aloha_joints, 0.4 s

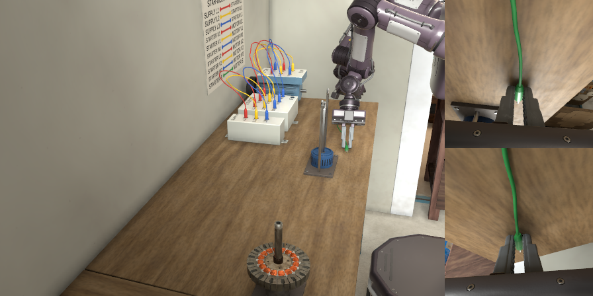R joints 113 21 -145 105 -73 16 -83, 393 -293 15, -23 -47 -85, 90 -44 0, 11. L joints 113 -8 -137 103 -68 23 -77, 382 129 15, -6 52 -85, -99 -10 0, 11. Torso joints 692. Base. Camera 271 1537 667, 34 -84 -43, -93 -36 -5
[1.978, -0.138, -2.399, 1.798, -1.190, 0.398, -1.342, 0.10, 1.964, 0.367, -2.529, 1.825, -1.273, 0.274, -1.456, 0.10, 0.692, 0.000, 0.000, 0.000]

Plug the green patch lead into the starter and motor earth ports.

[2.055, -0.098, -2.331, 1.816, -1.212, 0.456, -1.343, 0.00, 2.063, 0.426, -2.492, 1.863, -1.292, 0.318, -1.481, 0.00, 0.692, 0.000, 0.000, 0.000]
